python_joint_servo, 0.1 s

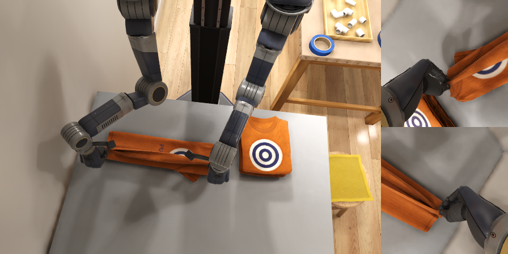R joints -7 33 46 76 -22 -98 -38, 431 -352 846, -57 0 -82, 82 1 -57, 0, tips 16 40 124, 22 52 126, 3 47 125, -13 47 122, -28 49 110. L joints -18 25 1 78 -1 -102 17, 431 76 846, -58 0 -81, -81 0 58, 0, tips 15 -37 125, 22 -50 126, 5 -52 127, -13 -47 122, -28 -49 109. Torso joints 654. Base. Camera 716 38 1890, -38 -6 -92, -13 99 -1
right.servo_j([-0.115, 0.575, 0.801, 1.324, -0.382, -1.704, -0.670])
right.gripper.move(0.000)
right.move_thumb(0.016, 0.040, 0.124)
right.move_index(0.022, 0.052, 0.126)
right.move_middle(0.003, 0.047, 0.125)
right.move_ring(-0.013, 0.047, 0.122)
right.move_little(-0.028, 0.049, 0.110)
left.servo_j([-0.318, 0.432, 0.018, 1.370, -0.014, -1.774, 0.295])
left.gripper.move(0.000)
left.move_thumb(0.015, -0.037, 0.125)
left.move_index(0.022, -0.050, 0.126)
left.move_middle(0.005, -0.052, 0.127)
left.move_ring(-0.013, -0.047, 0.122)
left.move_little(-0.028, -0.049, 0.109)
torso.move(0.654)
base.move(0.000, 0.000, 0.000)

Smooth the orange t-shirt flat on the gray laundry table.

right.servo_j([-0.102, 0.592, 0.794, 1.268, -0.388, -1.665, -0.657])
right.move_thumb(0.022, 0.084, 0.097)
right.move_index(0.017, 0.023, 0.110)
right.move_middle(0.005, 0.036, 0.117)
right.move_little(-0.028, 0.050, 0.109)
left.servo_j([-0.311, 0.454, 0.020, 1.313, -0.015, -1.738, 0.288])
left.move_thumb(0.022, -0.084, 0.097)
left.move_index(0.017, -0.022, 0.111)
left.move_middle(0.005, -0.036, 0.118)
left.move_ring(-0.013, -0.048, 0.122)
